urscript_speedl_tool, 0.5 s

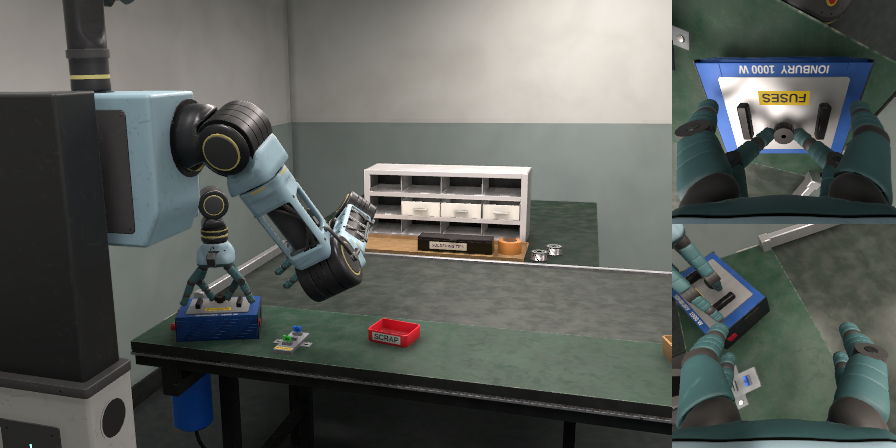R -80 459 1567, -52 71 48, 69 0 73, 112, tips 19 -66 131, 19 66 131, -19 67 131, -19 -66 131. L -278 512 1545, 0 100 1, -100 0 -3, 112, tips 19 75 127, 19 -75 127, -19 -18 130, -19 18 130. Base. Camera 591, -1 22 98, 100 2 0

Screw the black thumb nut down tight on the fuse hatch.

speedl(in_tool([0.000, 0.000, 0.000, 0.00, 0.00, 0.00]), a=5) # right
rq_move(0) # right
set_thumb([0.000, 0.000, 0.000]) # right
set_index([0.000, 0.000, 0.000]) # right
set_middle([0.000, 0.000, 0.000]) # right
set_ring([0.000, 0.000, 0.000]) # right
speedl(in_tool([-0.019, 0.032, 0.000, 0.00, 0.00, 2.23]), a=5) # left
rq_move(0) # left
set_thumb([0.000, 0.000, 0.000]) # left
set_index([0.000, 0.000, 0.000]) # left
set_middle([0.000, 0.000, 0.000]) # left
set_ring([0.000, 0.000, 0.000]) # left
set_base([0.000, 0.000, 0.000])
